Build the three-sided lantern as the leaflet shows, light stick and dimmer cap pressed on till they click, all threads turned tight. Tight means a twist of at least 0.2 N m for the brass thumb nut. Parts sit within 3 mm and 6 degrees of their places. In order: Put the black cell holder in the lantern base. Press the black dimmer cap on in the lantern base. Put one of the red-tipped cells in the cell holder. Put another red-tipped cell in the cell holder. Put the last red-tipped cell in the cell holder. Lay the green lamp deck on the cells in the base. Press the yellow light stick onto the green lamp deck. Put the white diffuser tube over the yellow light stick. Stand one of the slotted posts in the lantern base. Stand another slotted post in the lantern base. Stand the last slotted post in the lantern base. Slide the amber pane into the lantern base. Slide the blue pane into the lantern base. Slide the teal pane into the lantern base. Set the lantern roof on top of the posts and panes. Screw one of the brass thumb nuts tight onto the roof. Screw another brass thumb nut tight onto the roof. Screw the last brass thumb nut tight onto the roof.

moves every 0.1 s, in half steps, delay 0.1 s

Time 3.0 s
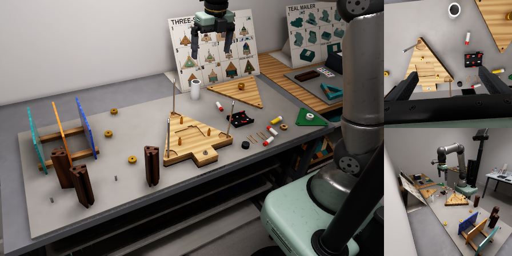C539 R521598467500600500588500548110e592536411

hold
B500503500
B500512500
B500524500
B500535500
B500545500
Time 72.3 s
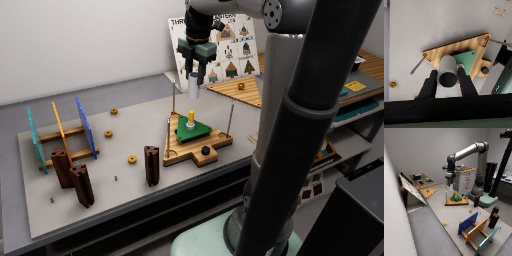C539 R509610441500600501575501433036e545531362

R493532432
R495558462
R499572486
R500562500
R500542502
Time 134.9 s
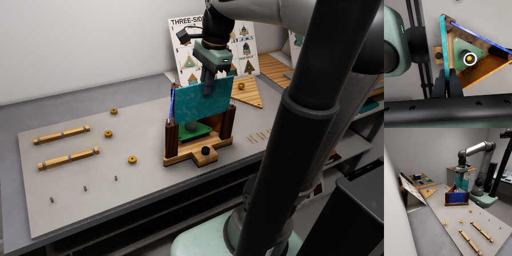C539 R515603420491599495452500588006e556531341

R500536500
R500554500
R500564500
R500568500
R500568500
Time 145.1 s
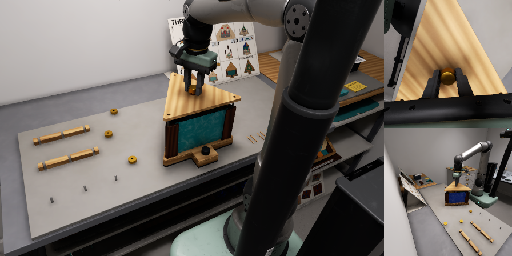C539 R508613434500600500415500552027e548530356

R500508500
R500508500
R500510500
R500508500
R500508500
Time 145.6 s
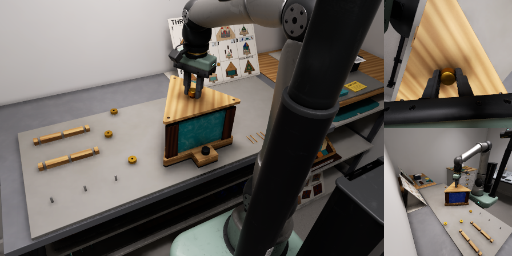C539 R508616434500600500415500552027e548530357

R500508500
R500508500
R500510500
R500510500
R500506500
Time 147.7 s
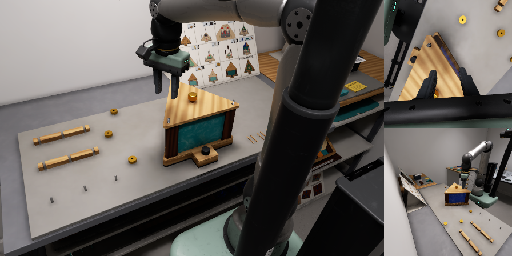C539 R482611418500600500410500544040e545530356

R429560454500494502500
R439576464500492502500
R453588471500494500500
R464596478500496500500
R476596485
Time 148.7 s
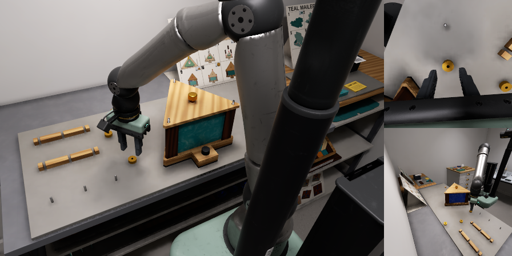C539 R465652406501600500408500539040e526536373

hold
hold
hold
R500512502
R500526502
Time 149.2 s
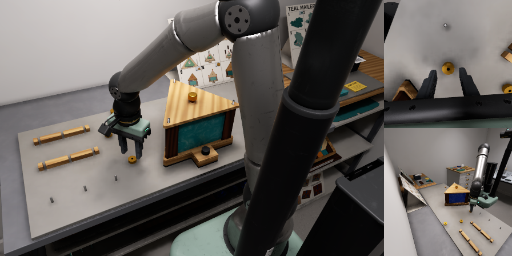C539 R465653407500600500408500539040e526536374

R499530502
R500526500
R500518500
R500508500
R500502500
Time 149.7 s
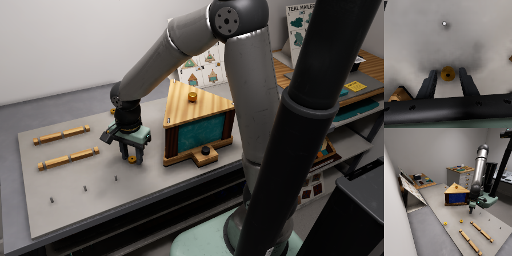C539 R465659407500600500408500539040e523538377

hold
R500500500500500500478
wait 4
R500500500500500500490
hold
hold
R500478500
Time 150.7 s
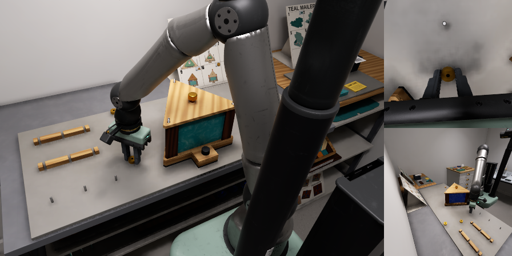C539 R465659407500600500408500539025e523538377

R502452500
R506424499
R511408501
R518398499
R527398499
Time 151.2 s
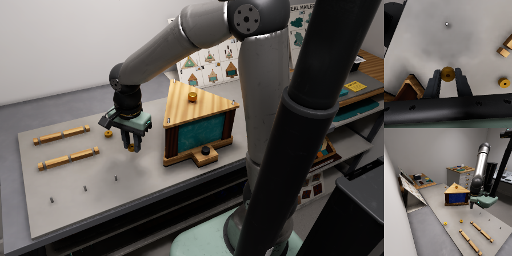C539 R467641407500600500408500539025e534533367

R539402500498492500500
R550406502500480500500
R562414501500462498500
R570424501500448498500
R575450502500444500500
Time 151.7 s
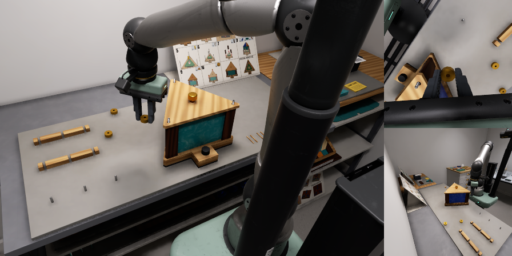C539 R482613407500600500401500513025e549530350

R570480501500448500500
R544510501500464498500
R515528500500482498500
R500524500
hold
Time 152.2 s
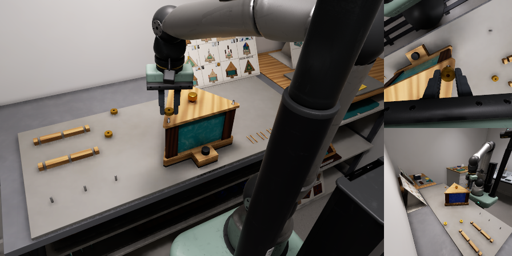C539 R492614407500600500401500485025e553530346

R500500500
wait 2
R500502502
R499506502
R499508502
R500508500
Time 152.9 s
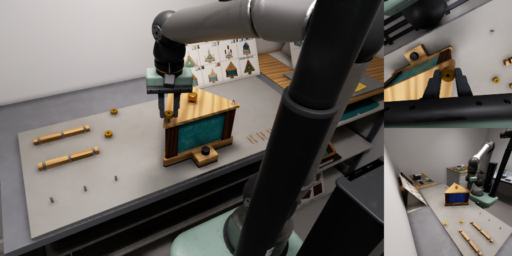C539 R492616407500600500401500485025e553530346

R500508500
R500510500
R500510500
R500510500
hold
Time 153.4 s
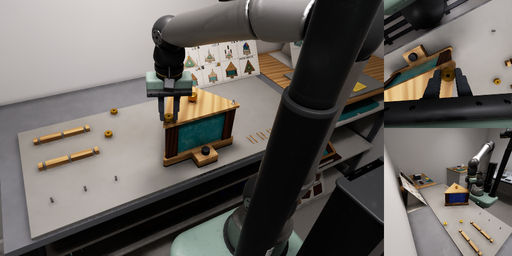C539 R492619407500600500401500485025e552530347

hold
R500502500500548500500
R500502500500596500500
R500502500500612500500
R500502500500614500500
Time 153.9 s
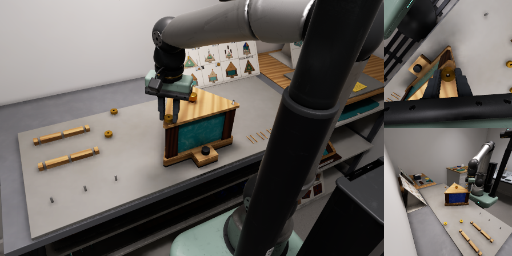C539 R492619407500600500409500541025e552530346

R500502500500614500500
R500502500500614500500
R500502500500614500500
R500502500500614500500
R500502500500614500500
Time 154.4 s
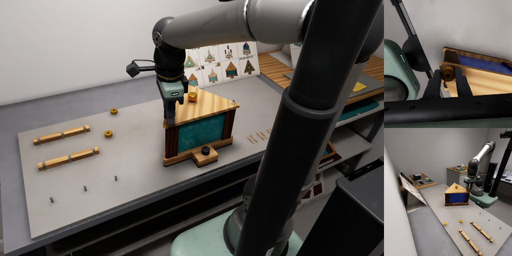C539 R492619407500600500494500600025e551530345

R500502500500614502500
R500502500500614502500
R500502500500614500500
R500502500500614500500
R498502500500614500500
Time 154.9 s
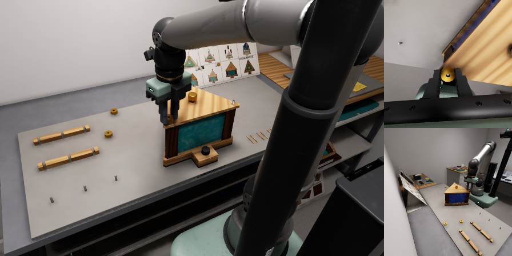C539 R492619407500600500586500552025e550530344

R498502500500614500500
R498502500500614502500
R498502500500614502500
R499502502500616500500
R500502502500616502500
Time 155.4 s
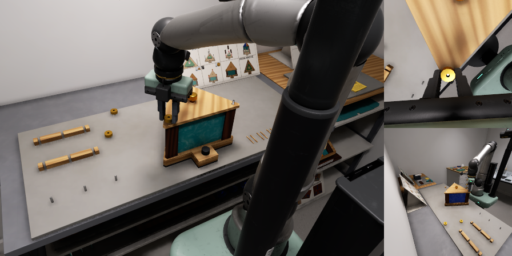C539 R492619407500600500579500439025e549530343

R500502502500614502500
R500500502500614500500
R500500502500614500500
R500500502500614502500
R500500502500606502500
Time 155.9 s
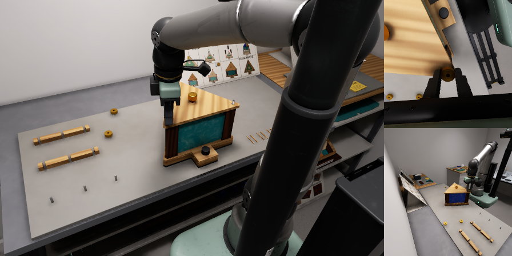C539 R492619407500600500493500400025e548530342

R500500502500564500500
R500500502500522500500
hold
hold
R500500500500500500514
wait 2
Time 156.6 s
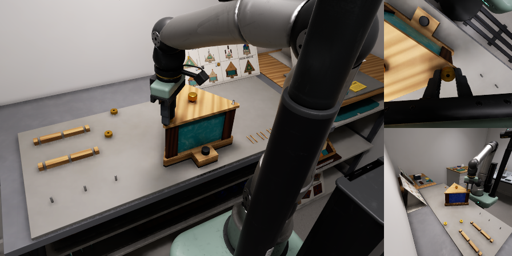C539 R492619407500600500465500406025e547530342

hold
hold
hold
R500502500500492500500
R500502500500450500500
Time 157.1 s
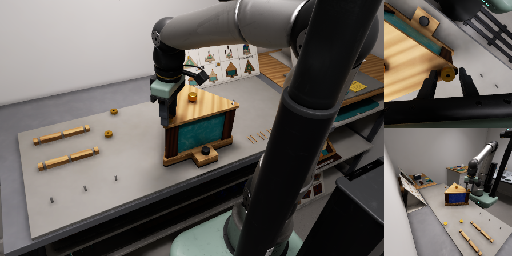C539 R492619407500600500467500406039e547530342

R500500500500406500500
R500500500500386500500
R500500500500384500500
R500500500500382500500
R500500500500384500500
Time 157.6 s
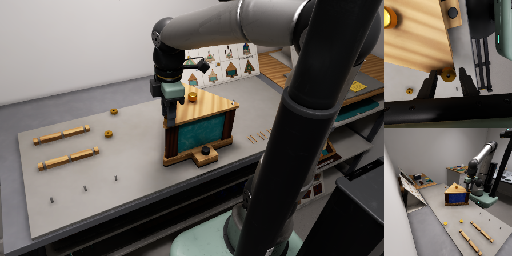C539 R492619407500600500554500416039e549530343

R500500500502384500500
R500500500502384500500
R502500500500384500500
R500500500500384498500
R500500500500382498500
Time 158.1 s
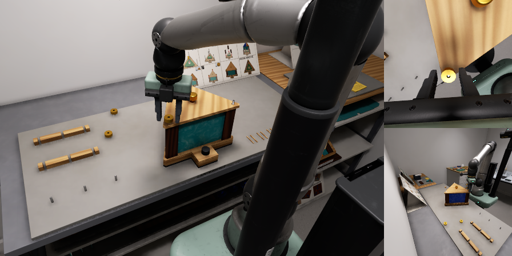C539 R492619407500600500597500523039e550530345

R500500500500382500500
R500500500500384500500
R500500500500384500500
R500500500500384500500
R502500500500384500500
